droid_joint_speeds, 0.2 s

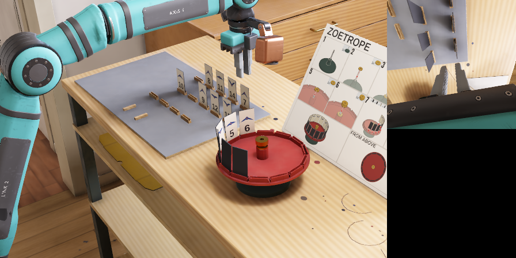R joints -6 20 70 0 90 80, 851 79 141, 0 -1 -100, 96 27 0, 16. Camera 178 -1332 888, 30 81 -51, 92 -39 -8

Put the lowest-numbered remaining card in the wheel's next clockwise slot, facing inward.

[-0.06, 0.02, 0.13, 0.02, -0.18, 0.28, 0.85]
